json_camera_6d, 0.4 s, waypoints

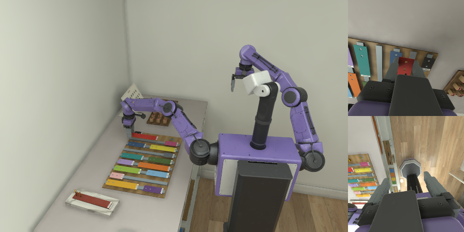R 377 -148 1602, -1 84 54, 100 6 -7, 94. L -274 109 1823, -1 84 54, 21 -53 82, 39. Base. Camera 1998, 1 -84 -54
{"right": {"position": [0.377, -0.148, 1.602], "rotation": [0.094, -0.532, 0.842, 0.996, 0.059, -0.073], "gripper": 0.094}, "left": {"position": [-0.274, 0.109, 1.823], "rotation": [-0.978, -0.124, 0.167, 0.208, -0.529, 0.823], "gripper": 0.039}, "base": [0.000, 0.000, 0.000]}

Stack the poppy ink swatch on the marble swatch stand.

{"right": {"position": [0.377, -0.148, 1.601], "rotation": [0.094, -0.533, 0.841, 0.996, 0.059, -0.073], "gripper": 0.094}, "left": {"position": [-0.338, 0.172, 1.690], "rotation": [-0.970, -0.155, 0.187, 0.241, -0.522, 0.819], "gripper": 0.033}, "base": [0.000, 0.000, 0.000]}
